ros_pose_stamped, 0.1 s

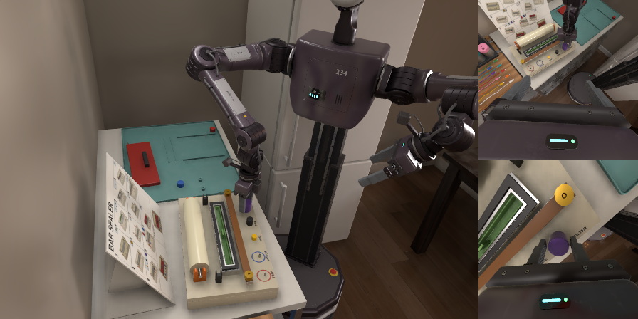R 414 -139 960, 0 0 -100, -100 0 0, 48. L 469 219 1287, -2 -67 -74, -100 3 0, 110. Base. Camera 1319 244 1830, -75 -35 -57, -46 89 6
right_pose: {position: {x: 0.4139, y: -0.1393, z: 0.9605}, orientation: {x: 0.708, y: -0.706, z: -0.002, w: 0.002}}
right_gripper: {position: 0.0479}
left_pose: {position: {x: 0.4687, y: 0.2188, z: 1.2874}, orientation: {x: 0.649, y: -0.669, z: 0.252, w: 0.259}}
left_gripper: {position: 0.1100}
base: {forward: 0.0000, left: 0.0000, turn_left: 0.000}

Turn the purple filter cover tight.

right_pose: {position: {x: 0.4135, y: -0.1396, z: 0.9609}, orientation: {x: 0.708, y: -0.706, z: -0.002, w: 0.003}}
right_gripper: {position: 0.0349}
left_pose: {position: {x: 0.4687, y: 0.2187, z: 1.2876}, orientation: {x: 0.649, y: -0.669, z: 0.251, w: 0.260}}
